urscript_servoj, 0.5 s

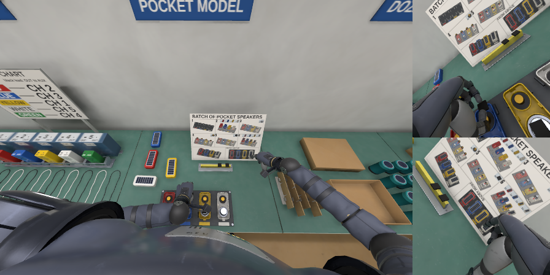R joints 21 44 -52 92 41 -38 7, 492 -205 83, 0 0 -100, 84 55 0, 72, tips 15 -12 123, 16 106 124, 6 44 75, -10 40 66, -22 39 59. L joints -2 37 -69 117 -27 -78 89, 274 126 64, 0 0 -100, -98 -18 0, 7, tips 17 -30 106, 18 -61 108, 7 -44 66, -10 -41 59, -21 -41 54. Torso joints 881. Base. Camera 122 14 802, 57 11 -81, 19 -98 0
servoj([0.3699, 0.7711, -0.9085, 1.6038, 0.7194, -0.6579, 0.1170]) # right
rq_move(64) # right
set_thumb([0.015, -0.012, 0.123]) # right
set_index([0.016, 0.106, 0.124]) # right
set_middle([0.006, 0.044, 0.075]) # right
set_ring([-0.010, 0.040, 0.066]) # right
set_little([-0.022, 0.039, 0.059]) # right
servoj([-0.0286, 0.6458, -1.2111, 2.0367, -0.4681, -1.3658, 1.5575]) # left
rq_move(235) # left
set_thumb([0.017, -0.030, 0.106]) # left
set_index([0.018, -0.061, 0.108]) # left
set_middle([0.007, -0.044, 0.066]) # left
set_ring([-0.010, -0.041, 0.059]) # left
set_little([-0.021, -0.041, 0.054]) # left
set_torso([0.881])
set_base([0.000, 0.000, 0.0000])

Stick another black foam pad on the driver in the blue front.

servoj([0.3702, 0.7710, -0.9084, 1.6041, 0.7192, -0.6587, 0.1173]) # right
set_index([0.016, 0.105, 0.124]) # right
servoj([-0.1670, 0.6925, -1.2833, 2.0265, -0.6442, -1.3458, 1.6925]) # left
rq_move(242) # left
set_thumb([0.017, -0.031, 0.105]) # left
set_index([0.018, -0.057, 0.107]) # left
set_little([-0.021, -0.041, 0.053]) # left
set_base([0.000, 0.000, 0.0001])
